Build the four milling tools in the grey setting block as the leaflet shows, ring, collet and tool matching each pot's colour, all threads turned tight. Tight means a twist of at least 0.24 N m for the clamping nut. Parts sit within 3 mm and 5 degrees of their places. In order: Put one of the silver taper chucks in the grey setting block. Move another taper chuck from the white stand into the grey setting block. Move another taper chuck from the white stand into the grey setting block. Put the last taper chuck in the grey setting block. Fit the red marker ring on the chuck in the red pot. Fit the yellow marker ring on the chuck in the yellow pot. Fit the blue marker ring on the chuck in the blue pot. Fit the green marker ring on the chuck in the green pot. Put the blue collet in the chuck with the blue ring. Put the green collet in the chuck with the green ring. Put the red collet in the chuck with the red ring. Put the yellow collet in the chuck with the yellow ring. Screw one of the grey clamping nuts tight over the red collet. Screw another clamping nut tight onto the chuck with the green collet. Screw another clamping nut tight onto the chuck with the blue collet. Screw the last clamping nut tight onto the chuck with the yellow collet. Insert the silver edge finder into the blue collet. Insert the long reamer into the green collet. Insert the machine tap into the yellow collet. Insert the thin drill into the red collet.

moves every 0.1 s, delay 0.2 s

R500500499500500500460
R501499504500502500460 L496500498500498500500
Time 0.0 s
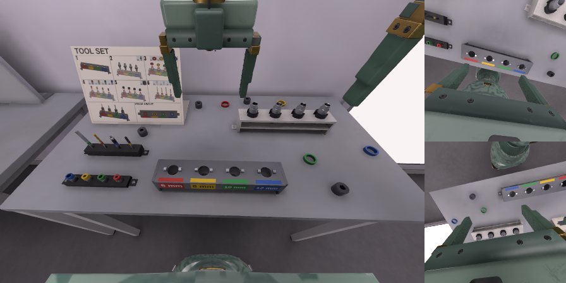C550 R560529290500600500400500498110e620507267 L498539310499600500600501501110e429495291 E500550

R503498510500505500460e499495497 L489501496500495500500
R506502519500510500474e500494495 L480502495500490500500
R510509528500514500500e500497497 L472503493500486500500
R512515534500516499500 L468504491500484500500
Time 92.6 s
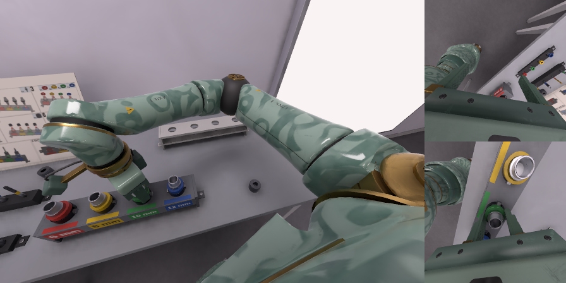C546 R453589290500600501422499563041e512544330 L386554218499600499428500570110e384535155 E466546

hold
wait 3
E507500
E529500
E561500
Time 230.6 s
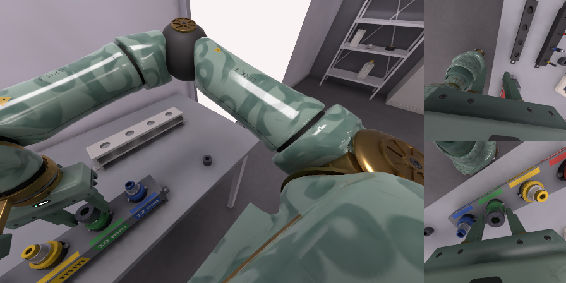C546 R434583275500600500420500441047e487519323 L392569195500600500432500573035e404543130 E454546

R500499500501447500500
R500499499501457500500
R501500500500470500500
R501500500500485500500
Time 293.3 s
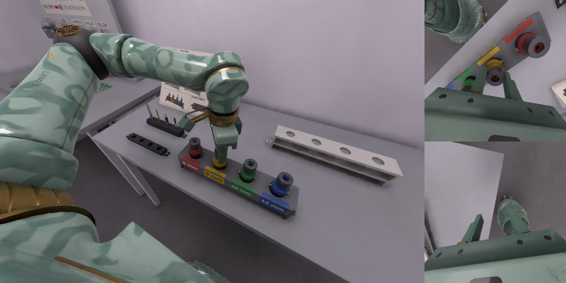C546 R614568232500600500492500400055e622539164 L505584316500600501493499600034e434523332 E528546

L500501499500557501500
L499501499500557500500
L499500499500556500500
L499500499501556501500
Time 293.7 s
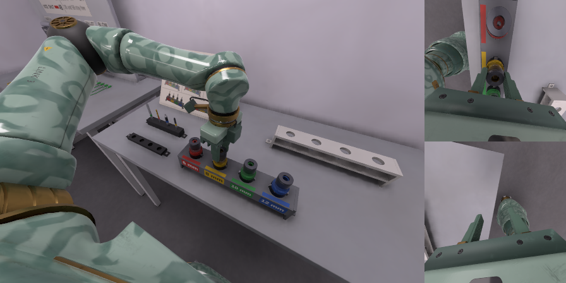C546 R614568232500600500492500400055e622539164 L505584316500600501570500572034e435520331 E528546

L500500499501556501500e502489497
L500500499500556500500
L499500499500556500500
L499500499500556500500
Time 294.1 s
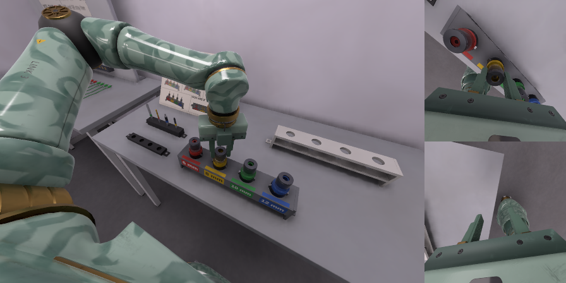C546 R614568231500600500492500400055e622539164 L505583316500600501600500497034e435516330 E528546

L499500499500554501500
L499500499500543501500
L499500499500530500512
L499500499500516500500
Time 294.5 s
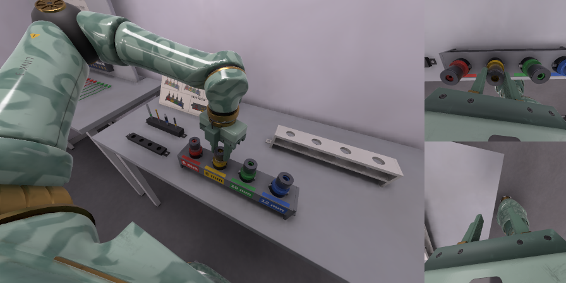C546 R614568231500600500492500400055e622539164 L505583316500600501568501427034e435514329 E528546

hold
hold
hold
L500500500500500500500
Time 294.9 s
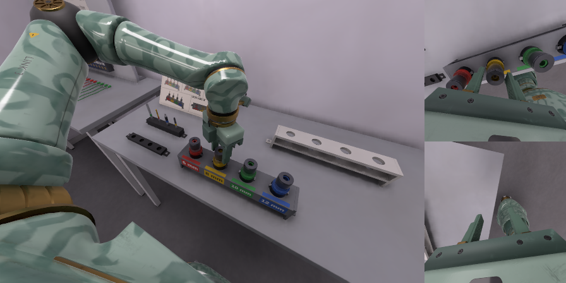C546 R614568231500600500492500400055e622539164 L505584316500600501551500414046e435513329 E528546

L500500500500499500500
L500500500500488500500
L500500500500475500500
L499500500500460500500
L499500500500450500500
L499500500500446500500
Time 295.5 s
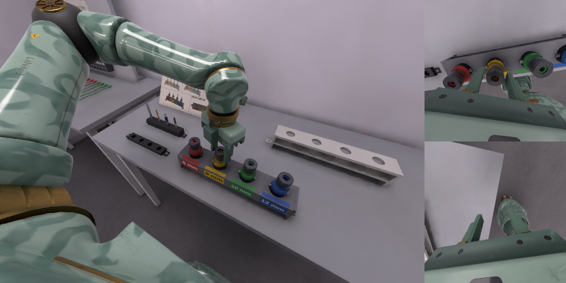C546 R614568231500600500492500400055e622539164 L505584316500600501566501425046e435514329 E528546

L500499500500445500500
L500499500500445500500e499502501
L500500500500445499500
L500500499500445499500
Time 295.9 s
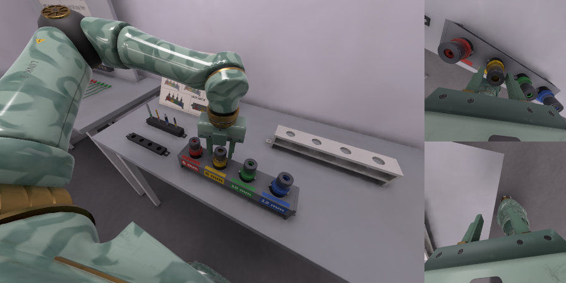C546 R614568231500600500492500400055e622539164 L505584316499600501600501493046e435516330 E528546

L499500499500446500500
L499500500500445500500
L500499500500445499500
L500500499500444500500
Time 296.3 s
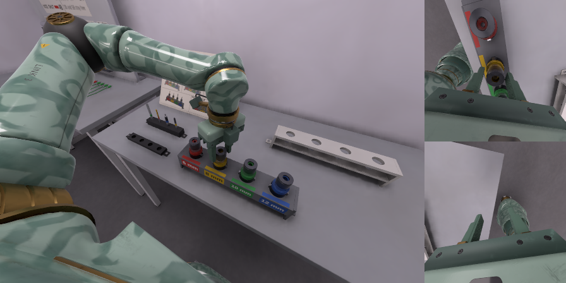C546 R614568231500600500492500400055e622539164 L505584316499600501574500567046e435519331 E528546

L500500499500445500500
L500500500500445500500
L500500500500446500500
L499500500500445500500
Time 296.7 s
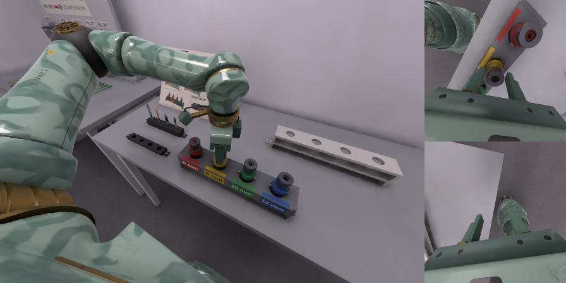C546 R614568231500600500492500400055e622539164 L505584316500600500501500600046e435522331 E528546

L499499500500445500500e499505501
L500499499500445500500
L500500499500445500500
L500500500500445500500
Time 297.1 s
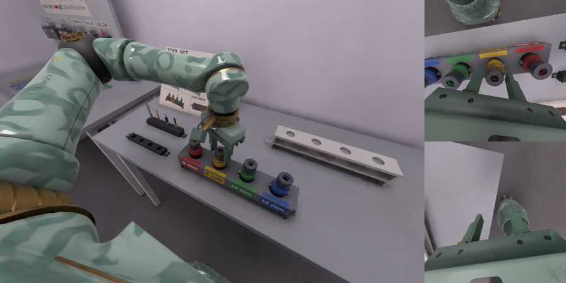C546 R614568231500600500492500400055e622539164 L505584316500600500428499569046e434525332 E528546

L499500500500445500500
L499500500500445500500
L500500499500445500500
L500500500501446500500
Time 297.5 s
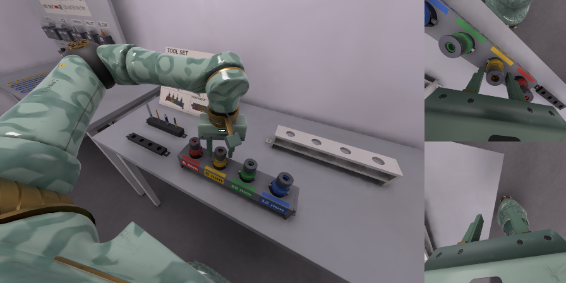C546 R614568231500600500492500400055e622539164 L505584316500600500400500495046e434529333 E528546

L500500500500445500500
L500500499500445500500
L499500499500448500500
L499499499500458500500
